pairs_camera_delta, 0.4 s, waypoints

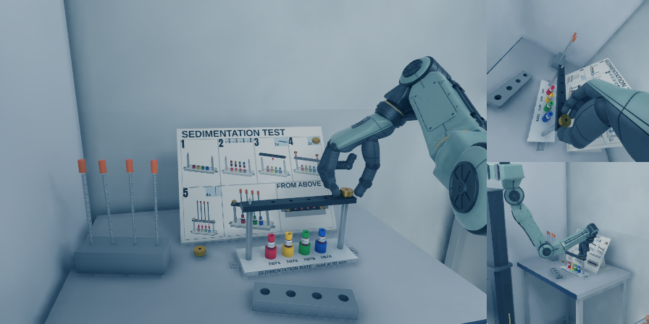R 225 56 677, -2 96 27, -98 -7 18, 29, tips 19 32 148, 31 80 150, 8 80 150, -13 49 80. Base. Camera 394, 2 -96 -27

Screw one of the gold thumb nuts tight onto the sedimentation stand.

position x=-2 y=+0 z=-4 grip=-9 thumb thumb_x=+0 thumb_y=+4 thumb_z=+0 index index_x=+0 index_y=-5 index_z=+0 middle middle_x=+0 middle_y=-5 middle_z=+0 ring ring_x=+0 ring_y=-1 ring_z=+0 | base forward=+0 left=+0 turn_left=+0.0
